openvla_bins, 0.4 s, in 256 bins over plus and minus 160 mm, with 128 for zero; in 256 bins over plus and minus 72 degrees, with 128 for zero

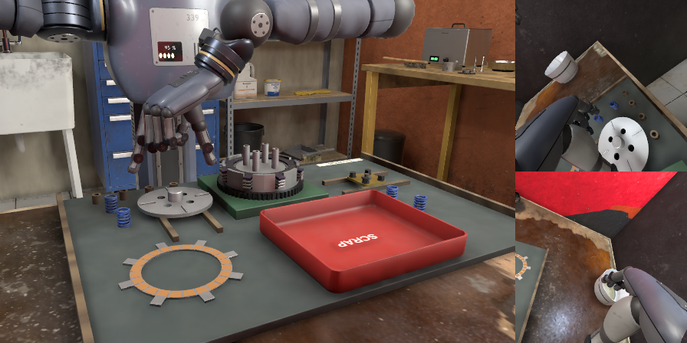R -341 -190 470, -2 95 31, 1 31 -95, 96, tips 15 -12 123, 21 106 124, 4 106 125, -13 107 122, -28 104 102. L -123 -15 630, -4 95 30, 89 -10 45, 70, tips 15 12 123, 15 -102 125, 6 -44 74, -10 -40 66, -21 -39 59. Camera 268, 2 -95 -31

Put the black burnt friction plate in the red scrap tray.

128 128 128 128 128 128 255 128 128 128 128 128 128 128 128 128 128 128 128 128 128 128 160 113 140 128 127 126 128 128 115 128 128 143 125 128 128 128 128 128 128 128 128 128
